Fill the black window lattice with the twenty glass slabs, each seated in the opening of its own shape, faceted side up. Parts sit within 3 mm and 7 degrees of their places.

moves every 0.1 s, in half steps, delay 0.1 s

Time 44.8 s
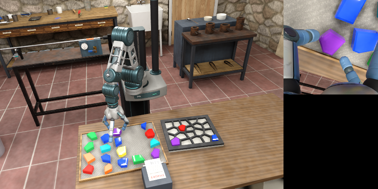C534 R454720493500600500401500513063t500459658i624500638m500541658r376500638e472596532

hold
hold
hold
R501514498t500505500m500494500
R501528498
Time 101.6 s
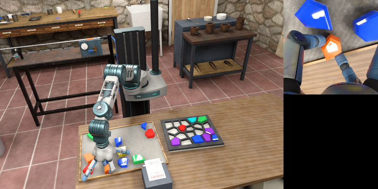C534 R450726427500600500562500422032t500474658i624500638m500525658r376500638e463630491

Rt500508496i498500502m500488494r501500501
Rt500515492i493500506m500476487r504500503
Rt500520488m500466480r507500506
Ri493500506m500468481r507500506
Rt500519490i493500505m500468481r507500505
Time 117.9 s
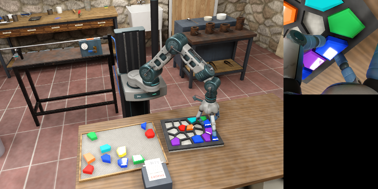C534 R589722502500600500600500509030t500474657i619500642m500523657r381500642e543609532

R500510500
R500508500
hold
hold
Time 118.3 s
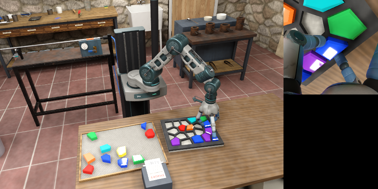C534 R589724502500600500600500509030t500474657i619500642m500523657r381500642e544610531

Rt500514494i505500495m500477488r495500495
Rt500505498i502500498m500492496r498500498
Rt500499500i499500501m500501500r501500501
Rt500497500m500503500
Rt500496500m500504500
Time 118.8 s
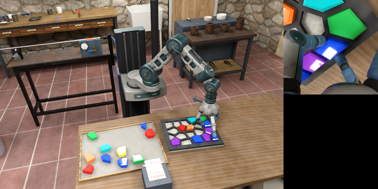C534 R589724502500600500600500509032t500473657i621500640m500525657r379500640e544610531

Rt500497500
hold
Rt500501500m500502500
R500498500t500501500m500502500
R500490500
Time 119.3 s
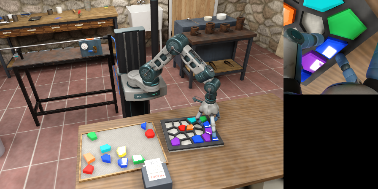C534 R589724502500600500600500509039t500470657i619500642m500528657r381500642e544610531

R500480500t500499500i502500499m500502500r498500499
R500470500i503500497r497500497
R500468500i504500497r496500497
R500478500
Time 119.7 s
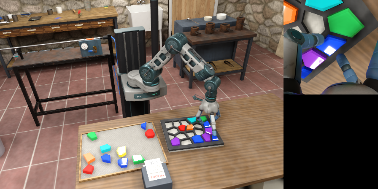C534 R589720502500600500600500509041t500470657i621500641m500530657r379500641e542609532

Ri502500498r498500498
hold
hold
R489488499t500487500m500513500
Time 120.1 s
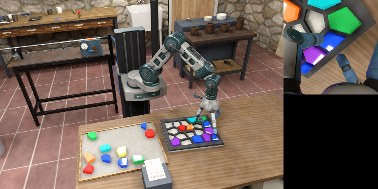C534 R589717502500600500600500509042t500469657i623500639m500530657r377500639e541608533

R479476497500504500500t500486500m500514500
R455472493500512500500
R431478489500518500500m500506500
R407484483500522502500
